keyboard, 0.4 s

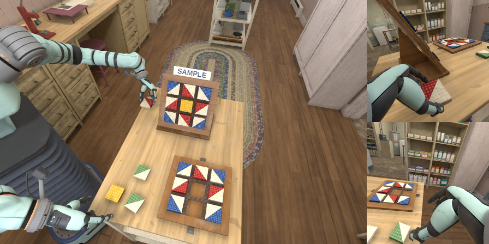R -209 521 129, 33 81 48, 83 -1 -56, 45, tips 13 0 105, 13 79 105, 6 36 62. L -159 637 652, -17 80 -57, -96 0 28, 33, tips 12 -7 105, 13 -69 105, 6 -37 55. Base. Camera 705, 2 77 64, 100 -3 0

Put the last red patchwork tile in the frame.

R> x1 L> a39 r2 s75 q1 x15 middle 0 -1 -2
